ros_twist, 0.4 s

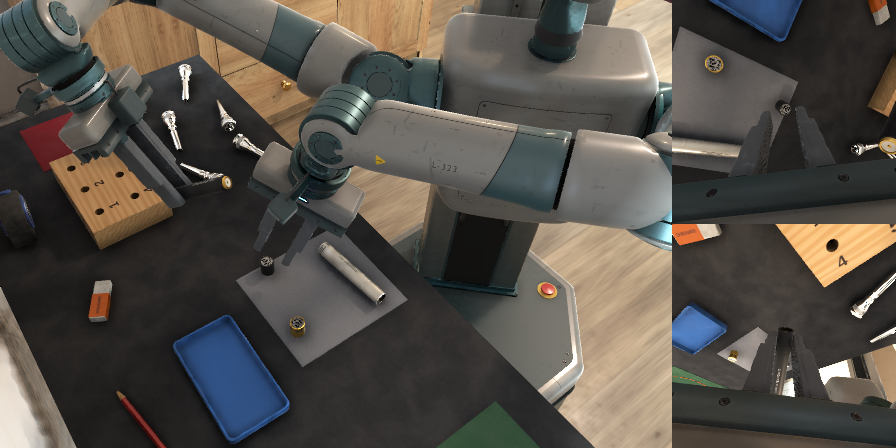R 309 -497 111, 4 49 -87, -100 7 0, 19. L 347 -352 63, -7 -33 -94, -19 -92 34, 32. Camera 873 -203 738, -65 -8 -75, -15 99 2

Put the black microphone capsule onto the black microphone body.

right_twist: {linear: {x: 0.000, y: 0.000, z: 0.000}, angular: {x: 0.00, y: 0.00, z: 0.00}}
right_gripper: {position: 0.000}
left_twist: {linear: {x: -0.005, y: -0.022, z: -0.065}, angular: {x: 0.00, y: 0.00, z: 0.00}}
left_gripper: {position: 0.032}
